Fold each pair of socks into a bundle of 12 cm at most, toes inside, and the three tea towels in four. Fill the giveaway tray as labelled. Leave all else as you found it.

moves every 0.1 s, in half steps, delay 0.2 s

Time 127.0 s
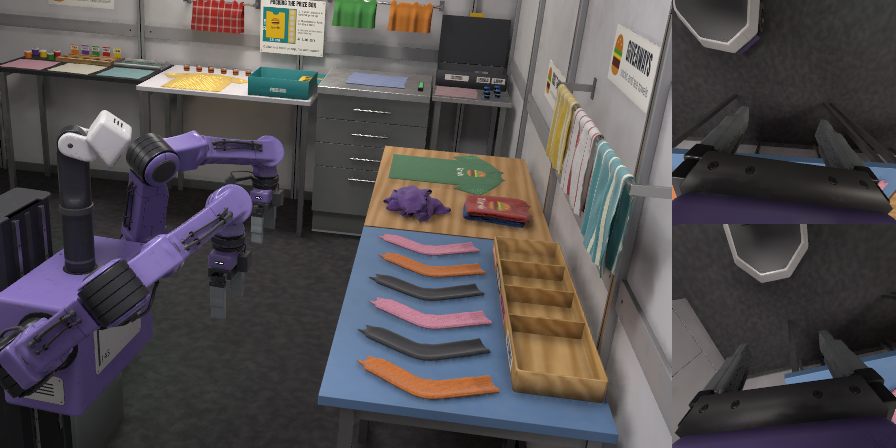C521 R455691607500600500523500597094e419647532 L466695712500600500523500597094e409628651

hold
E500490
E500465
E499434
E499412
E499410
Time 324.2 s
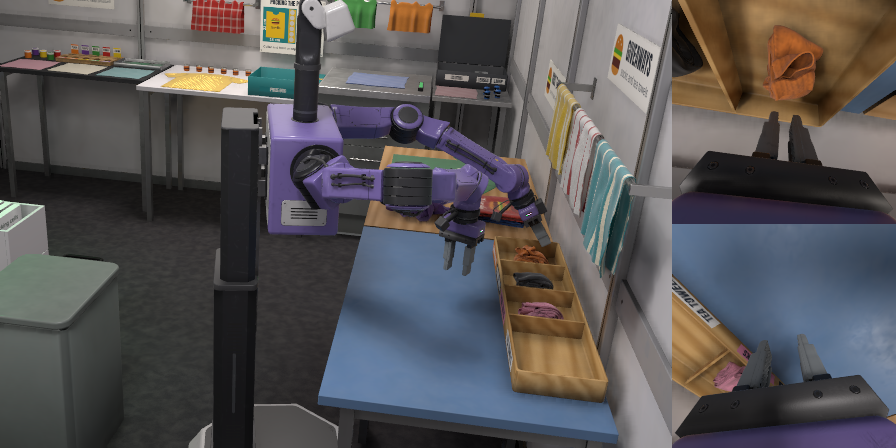C521 R585694672500600499417500556038e542619603 L665709758556582492514500599018e559636790

L502530498
L498528500
L490522503
L482516504
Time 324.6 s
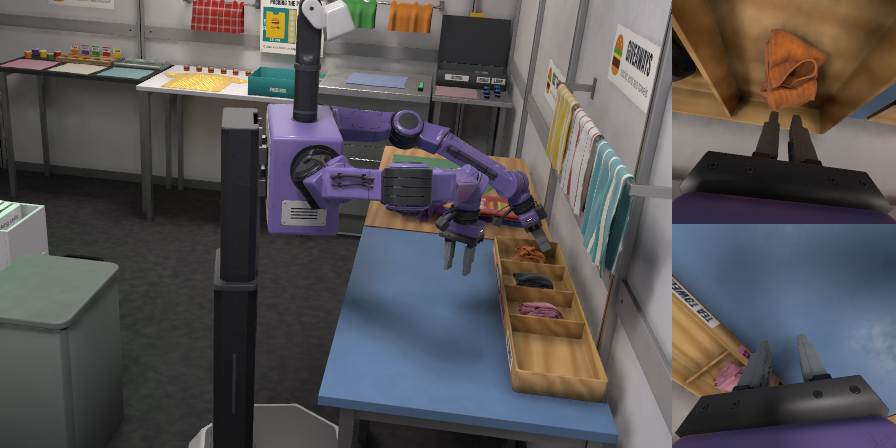C521 R585694672500600499417500556038e542619603 L665713758556582491515500599018e559639788

L475508506
L471502505
L469502505e496466524
L469502505e492466523
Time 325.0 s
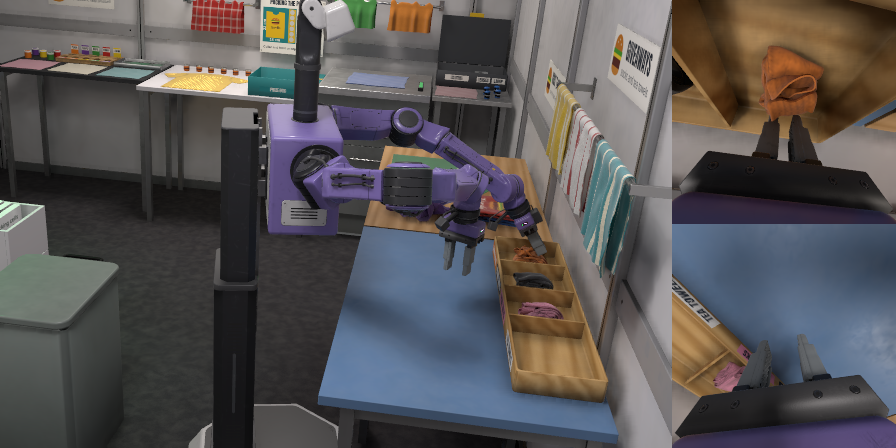C521 R585694672500600499417500556038e542619603 L662716759557582491514500599018e559636791

L469500505500500500500e494466518
L469500507e494468518
L467502505e495470514
L467502505e493470513
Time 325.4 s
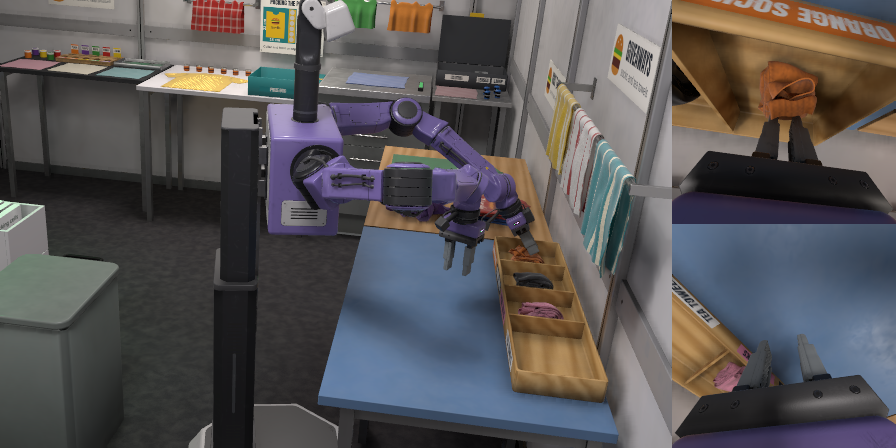C521 R585694672500600499417500556038e542619603 L656716760557582492514500599018e558630795

L469502505
L469502505
L469502505
L469498505
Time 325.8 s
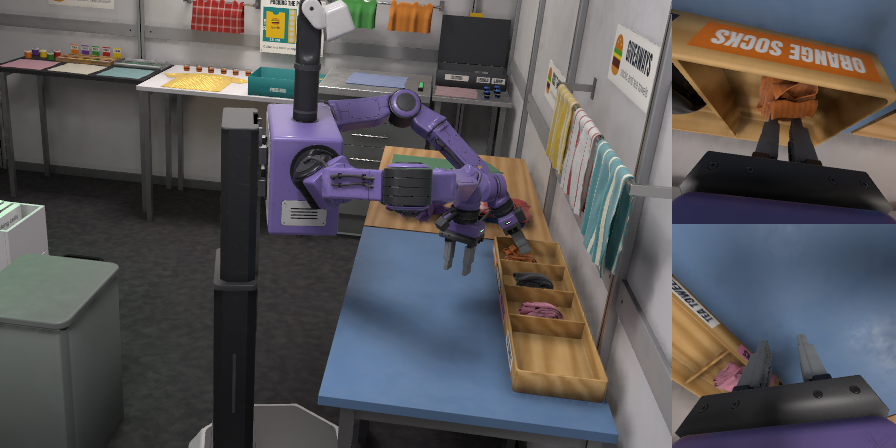C521 R585694672500600499417500556038e542619603 L651716761557582492514500599018e557624796

L471492505500500502500
L476484504502500504500
L484480504501498508500
L490476501503500512500
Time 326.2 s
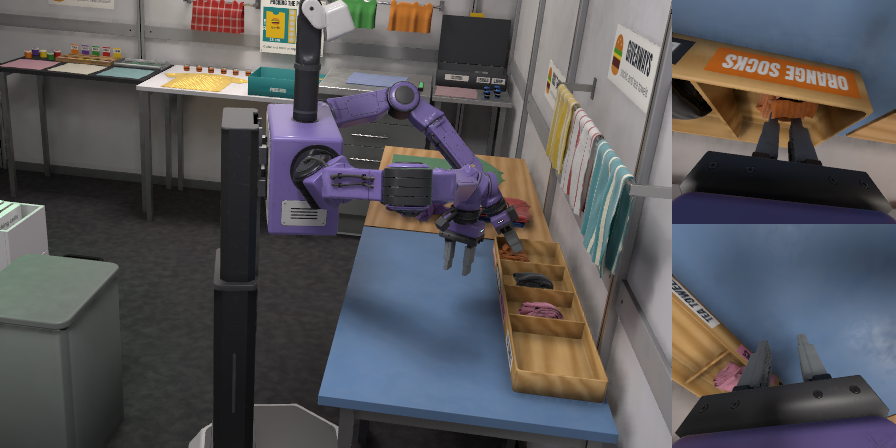C521 R585694672500600499417500556038e542619603 L646715761556582491514500599018e556620797

L494472501503500514500
L494470501502500516500
L494470499502500516500
L496470500502500516500
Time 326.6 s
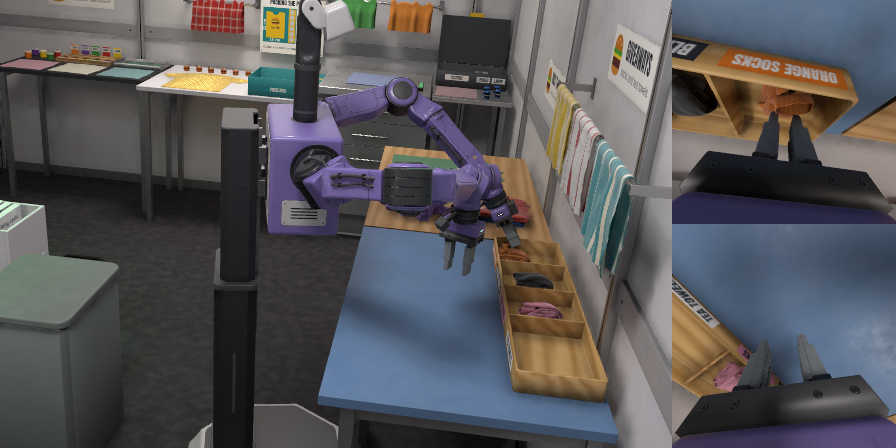C521 R585694672500600499417500556038e542619603 L644710762549587493514500599018e554618800

L494474499502500520500
L494478499504500524500
L492482499503500528500
L492482497503500528500
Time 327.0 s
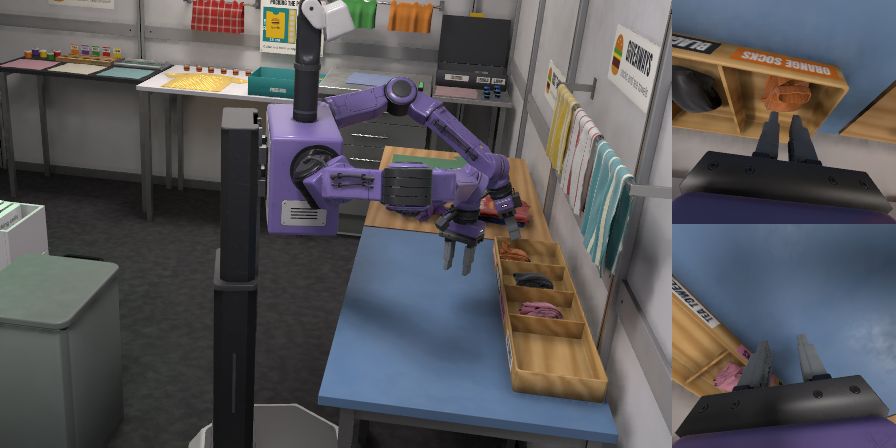C521 R585694672500600499417500556038e542619603 L643705762539592495514500599018e555619800

L494482497504500526500
L494486497504500522500
L494490497504500518500
L494494499503500512500
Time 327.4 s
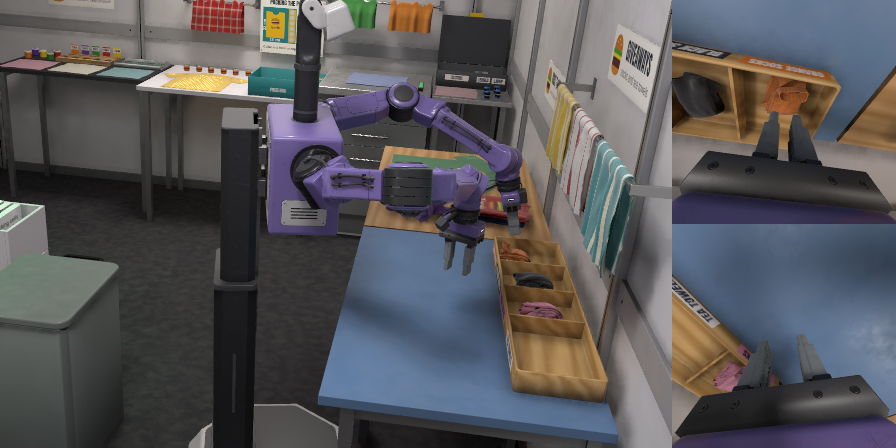C521 R585694672500600499417500556038e542619603 L642702761523597496514500599018e557622796

L496496500501500508500
hold
hold
hold
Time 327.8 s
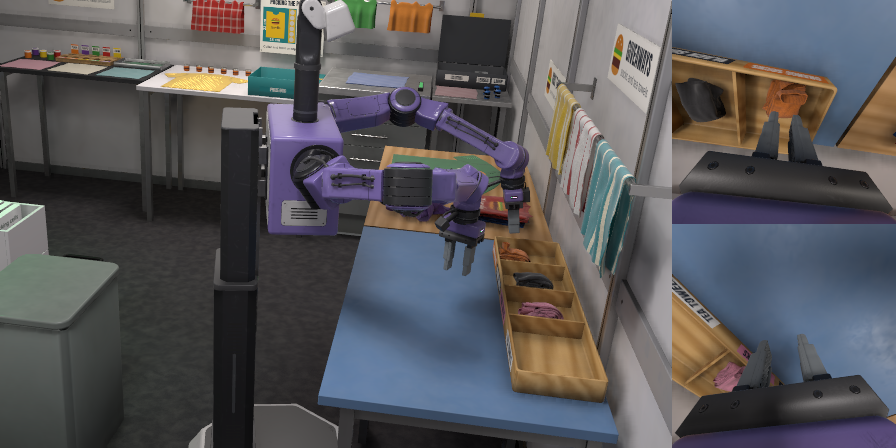C521 R585694672500600499417500556038e542619603 L641702761517599497514500599018e557624794

E499498
E488482
E471455
E454429
E448419
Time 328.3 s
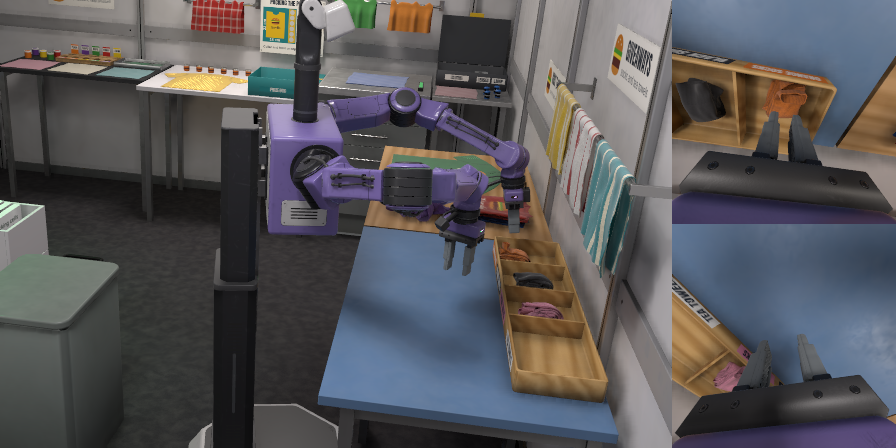C521 R585694672500600499417500556038e542619603 L641702761517599497514500599018e557624794

E456431
hold
L500500500
hold
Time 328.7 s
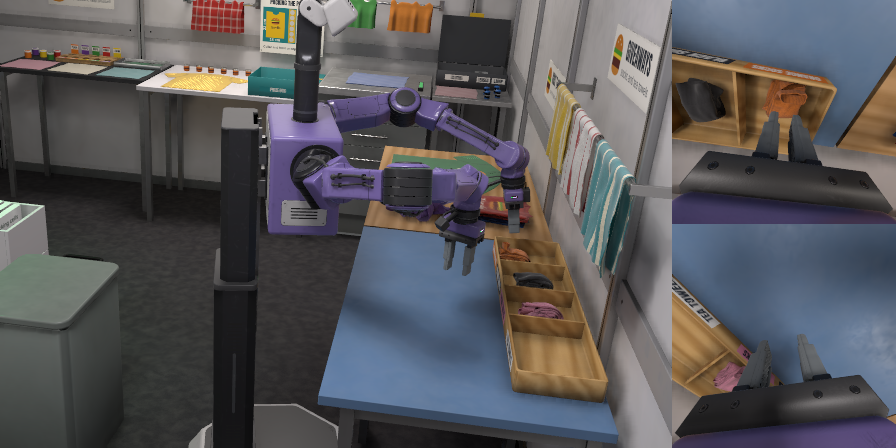C521 R585694672500600499417500556038e542619603 L641702761517599497514500599018e557624794

hold
hold
hold
hold
R500496500 L500496500
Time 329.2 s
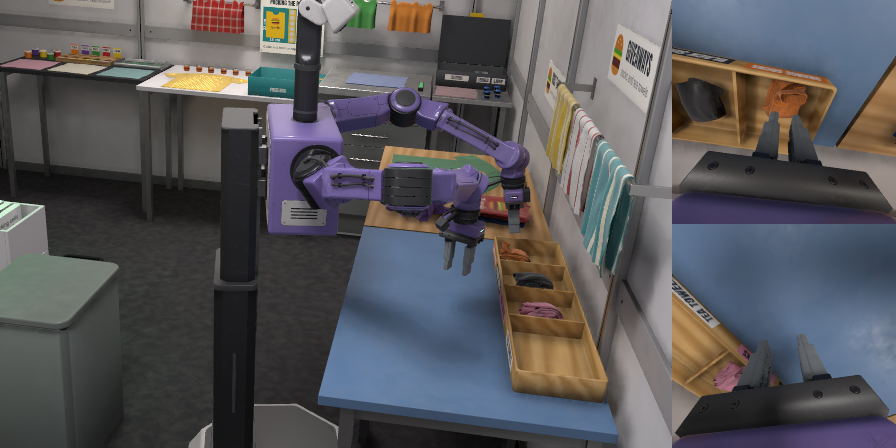C521 R585694672500600499417500556038e542619603 L641702761517599497514500599018e557624794

R500486500e498486498 L500486500e501488504
R500468500e500470498 L500470500e501472504
R498452500e500450500 L498452500e501454504
R498440500e498442500 L498440500e498442502
R498434502e496440501 L498432500e498438502
